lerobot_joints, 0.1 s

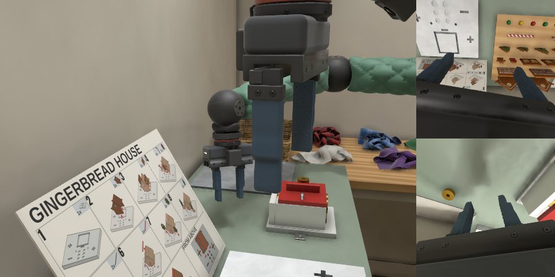R joints 91 14 -95 87 -82 80 115, 773 164 84, -8 12 -99, -68 -73 -3, 46. L joints 29 105 -12 114 109 -100 21, 519 631 347, 0 0 -100, 0 100 0, 110. Torso joints 622. Base. Camera 436 968 453, 42 -87 -25, -90 -43 -2
{"right_j1.pos": 90.9, "right_j2.pos": 13.6, "right_j3.pos": -94.9, "right_j4.pos": 87.1, "right_j5.pos": -82.5, "right_j6.pos": 79.6, "right_j7.pos": 115.2, "right_grip.pos": 42, "left_j1.pos": 28.8, "left_j2.pos": 104.7, "left_j3.pos": -12.1, "left_j4.pos": 114.5, "left_j5.pos": 109.0, "left_j6.pos": -99.9, "left_j7.pos": 21.0, "left_grip.pos": 100, "t1.pos": 621.7, "forward.pos": 0.0, "left.pos": 0.0, "turn_left.pos": 0.0}

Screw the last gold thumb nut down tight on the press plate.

{"right_j1.pos": 90.1, "right_j2.pos": 10.7, "right_j3.pos": -94.9, "right_j4.pos": 82.0, "right_j5.pos": -82.6, "right_j6.pos": 78.1, "right_j7.pos": 122.4, "right_grip.pos": 42, "left_j1.pos": 28.9, "left_j2.pos": 104.7, "left_j3.pos": -12.1, "left_j4.pos": 114.5, "left_j5.pos": 109.1, "left_j6.pos": -99.9, "left_j7.pos": 21.0, "left_grip.pos": 100, "t1.pos": 621.7, "forward.pos": 0.0, "left.pos": 0.0, "turn_left.pos": 0.0}
